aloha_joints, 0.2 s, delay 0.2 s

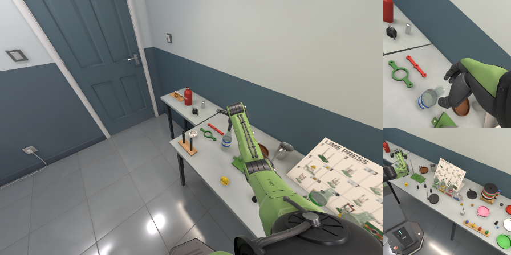R joints 36 28 76 -85 39, 616 -441 232, 0 0 -100, 65 -76 0, 49, tips 15 14 124, 24 79 126, 6 79 125, -10 40 66. Torso joints 883. Base. Camera 129 -25 783, 69 -22 -69, -30 -95 0
[0.624, 0.482, 1.334, -1.484, 0.674, 0.51, 0.015, 0.014, 0.124, 0.024, 0.079, 0.126, 0.006, 0.079, 0.125, -0.010, 0.040, 0.066, 0.883, 0.000, 0.000, 0.000]

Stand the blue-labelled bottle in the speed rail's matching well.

[0.609, 0.470, 1.276, -1.404, 0.664, 0.35, 0.015, 0.022, 0.124, 0.024, 0.069, 0.126, 0.006, 0.070, 0.125, -0.010, 0.040, 0.065, 0.883, 0.000, 0.000, 0.000]
